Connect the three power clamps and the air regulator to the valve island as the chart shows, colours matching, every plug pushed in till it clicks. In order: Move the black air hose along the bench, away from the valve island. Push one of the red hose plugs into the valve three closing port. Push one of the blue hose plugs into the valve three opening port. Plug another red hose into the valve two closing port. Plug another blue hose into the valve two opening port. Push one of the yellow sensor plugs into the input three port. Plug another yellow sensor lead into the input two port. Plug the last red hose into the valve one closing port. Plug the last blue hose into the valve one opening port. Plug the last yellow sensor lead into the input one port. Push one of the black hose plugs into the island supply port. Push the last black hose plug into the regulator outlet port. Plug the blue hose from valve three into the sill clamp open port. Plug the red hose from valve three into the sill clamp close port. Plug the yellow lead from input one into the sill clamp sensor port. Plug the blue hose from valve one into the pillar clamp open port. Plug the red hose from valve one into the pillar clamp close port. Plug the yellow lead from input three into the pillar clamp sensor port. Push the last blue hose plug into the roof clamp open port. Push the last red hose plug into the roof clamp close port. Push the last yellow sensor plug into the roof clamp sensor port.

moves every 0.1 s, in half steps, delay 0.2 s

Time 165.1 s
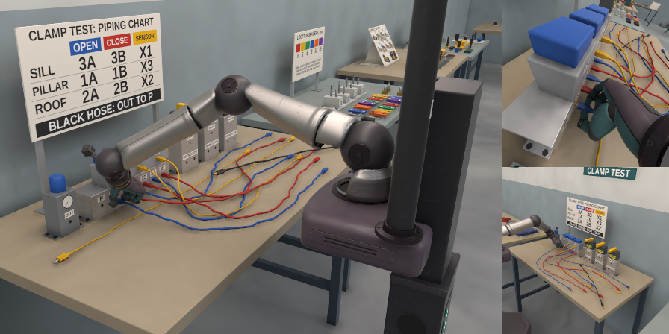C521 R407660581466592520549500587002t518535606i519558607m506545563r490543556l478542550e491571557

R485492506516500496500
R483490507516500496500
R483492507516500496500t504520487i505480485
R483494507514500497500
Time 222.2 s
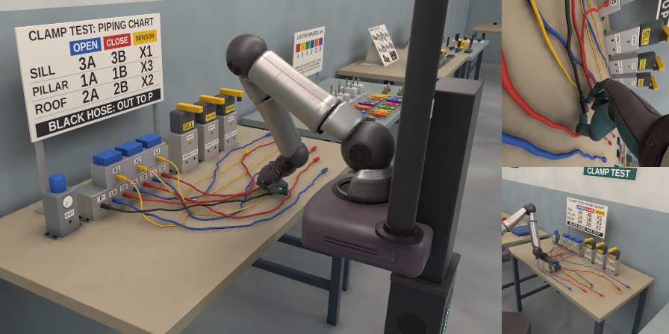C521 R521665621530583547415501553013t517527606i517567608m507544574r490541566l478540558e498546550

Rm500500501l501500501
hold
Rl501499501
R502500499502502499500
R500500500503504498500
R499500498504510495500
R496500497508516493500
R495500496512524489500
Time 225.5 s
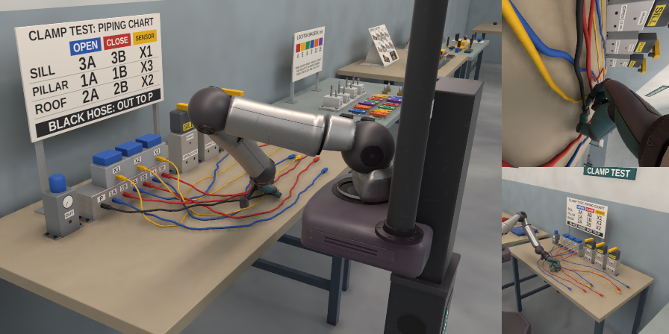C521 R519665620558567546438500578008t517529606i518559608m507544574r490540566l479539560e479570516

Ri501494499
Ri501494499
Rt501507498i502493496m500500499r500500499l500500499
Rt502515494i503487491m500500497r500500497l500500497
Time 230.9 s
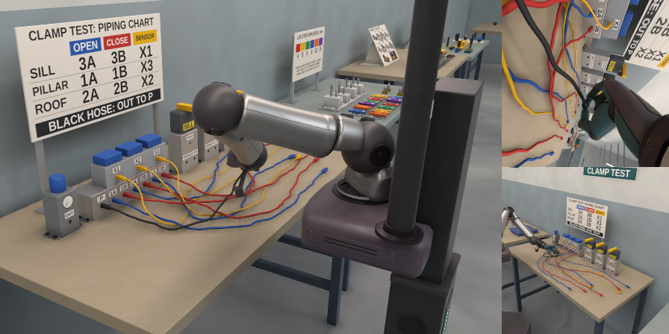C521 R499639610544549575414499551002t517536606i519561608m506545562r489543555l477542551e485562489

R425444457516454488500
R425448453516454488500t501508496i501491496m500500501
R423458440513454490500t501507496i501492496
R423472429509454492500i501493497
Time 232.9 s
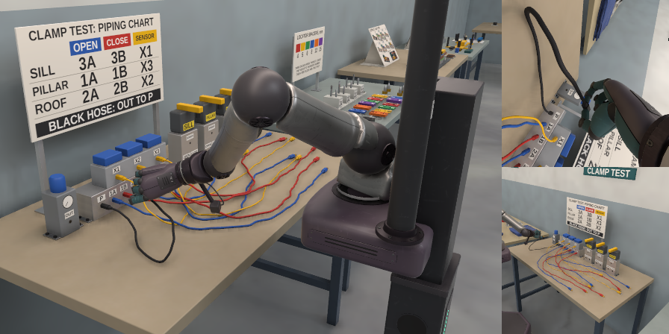C521 R429631541436539566432511428001t517537605i522561608m506545563r489543555l477542551e504550463

R395580504478480469500e430534592
R396580510478482469500e432542596
R402574518481486474500e436552591
R411564525484490479500e446556583
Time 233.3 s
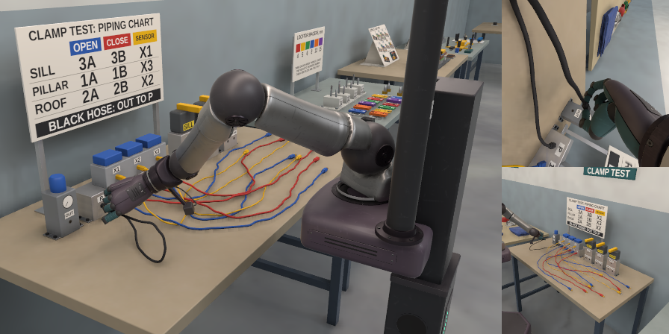C521 R411644538435556552445512418001t516537605i522561608m506545563r489543555l477542551e494553475

R426552528489494485500
R441542529492498491500
R458528524t505515491i499484490
R472518516
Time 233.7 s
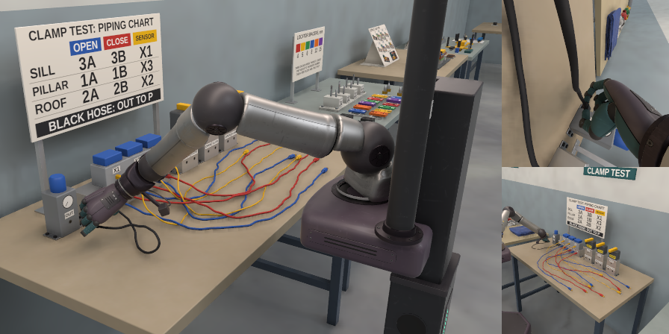C521 R397656541440567543451512414001t516537605i522561608m506545563r489543555l477542551e485562489

Rt505513492i500486491
R496502505500500500500t503509495i500490495m500500499l501500500
Rt501506497i497493496
Rt502506497i494493496
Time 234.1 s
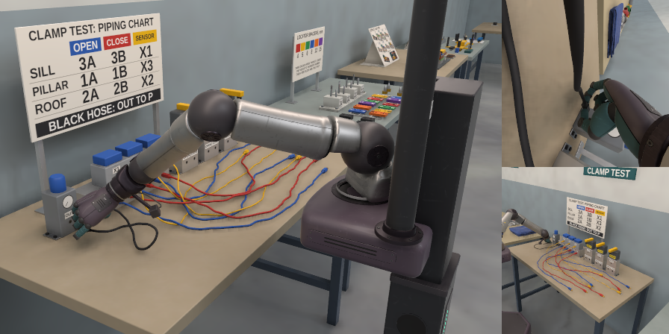C521 R392659544441569542451511414001t519537606i522560608m506545563r489543555l477542551e482567494

Ri499493496
R503498501i501494497
hold
hold
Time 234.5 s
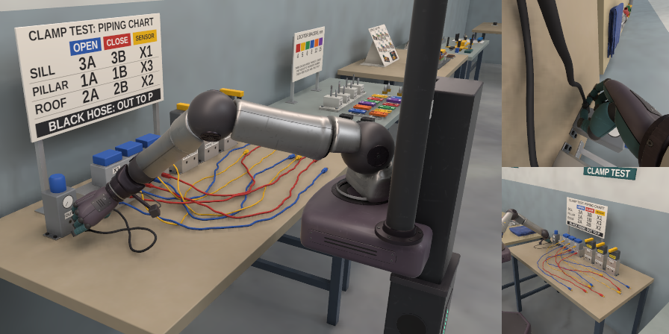C521 R392659544441569542451511414002t519536606i518560608m506545562r489543555l478543551e482567494

hold
hold
hold
hold
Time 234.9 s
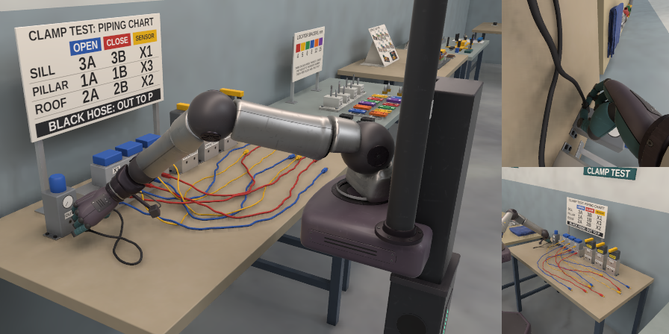C521 R392659544441569542451511414002t519536606i518560608m506545562r489543555l478543551e482567494

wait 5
Rt500507496
hold
hold
hold
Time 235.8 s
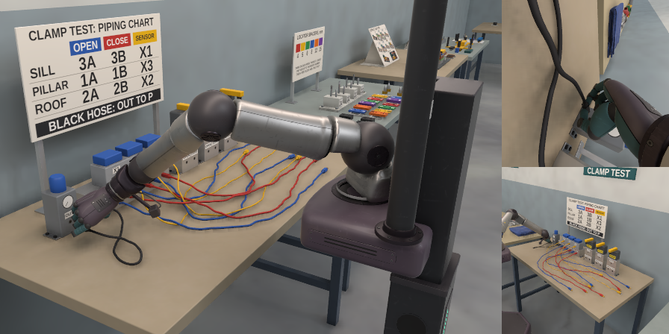C521 R392659544441569542451511414002t519536606i519560607m506545562r489543555l478543551e482567494

hold
hold
hold
hold
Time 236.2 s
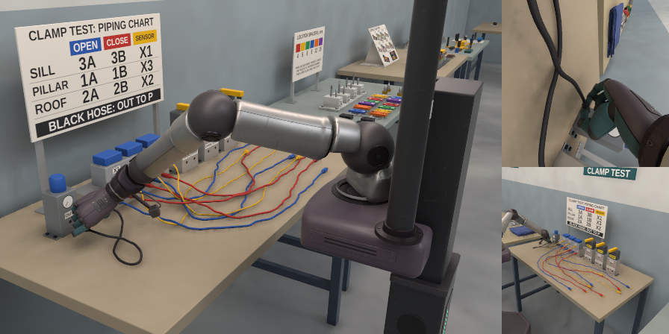C521 R392659544441569542451511414002t519536606i519560607m506545562r489543555l478543551e482567494

hold
hold
hold
hold
hold
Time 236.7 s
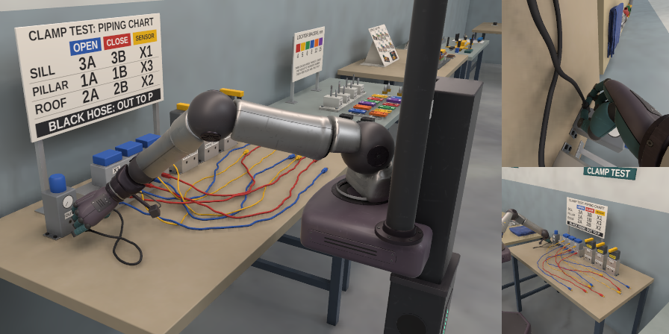C521 R392659544441569542451511414002t519536606i519560607m506545562r489543555l478543551e482567494

Rt500507496
hold
hold
hold
hold
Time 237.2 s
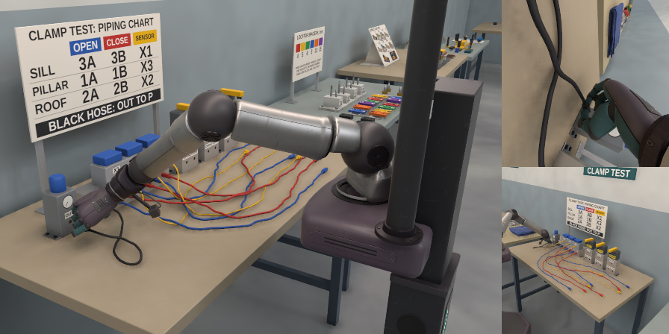C521 R392659544441569542451511414002t518536606i519560607m506545562r489543555l478543551e482567494

hold
hold
hold
hold
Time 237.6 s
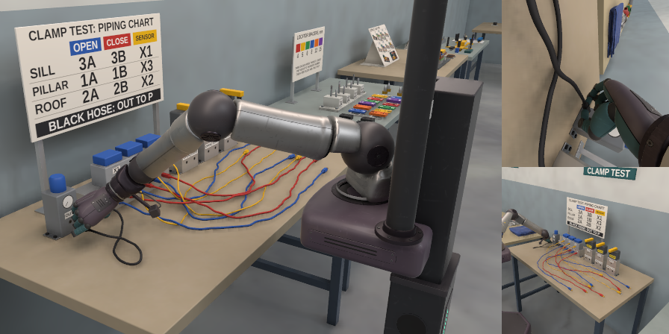C521 R392659544441569542451511414002t518536606i519560607m506545562r489543555l478543551e482567494

hold
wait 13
Rt500507496
hold
hold
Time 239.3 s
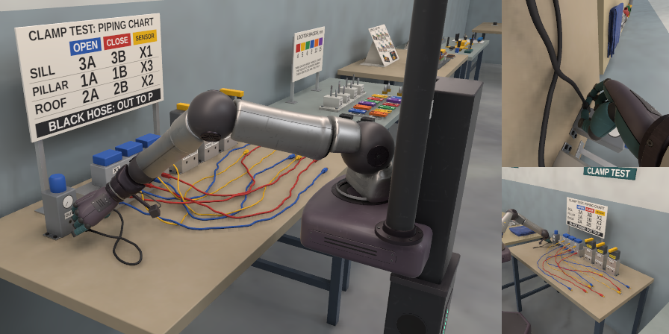C521 R392659544441569542451511414002t518536606i519560607m506545562r489543555l478543551e482567494

hold
hold
hold
hold
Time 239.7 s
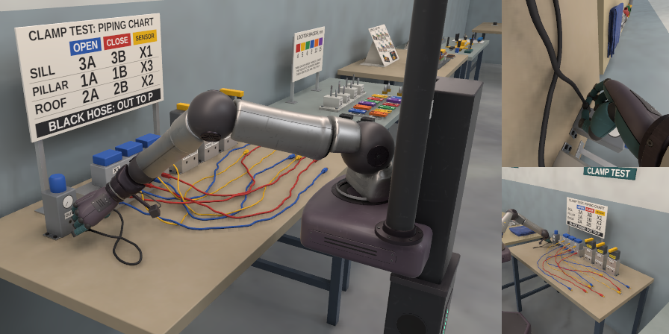C521 R392659544441569542451511414002t517536605i519560607m506545562r489543555l478543551e482567494

hold
hold
hold
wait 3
R501498502
